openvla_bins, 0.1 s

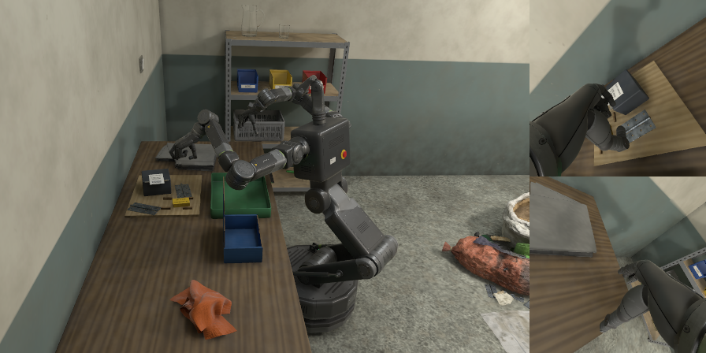R -91 -256 2304, -4 89 45, -78 -31 54, 96, tips 15 -12 123, 21 106 124, 4 106 125, -13 107 122, -28 104 102. L -361 -71 1901, -7 91 41, 96 -5 27, 27, tips 16 -18 107, 16 -76 108, 6 -44 74, -10 -40 66, -21 -39 60. Base. Camera 967, 4 -89 -46

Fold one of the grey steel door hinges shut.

128 128 128 128 128 128 255 128 128 128 128 128 128 128 128 128 128 128 128 128 128 128 128 132 132 127 129 125 72 128 128 128 128 128 128 128 128 128 128 128 128 128 128 128 128 128 128
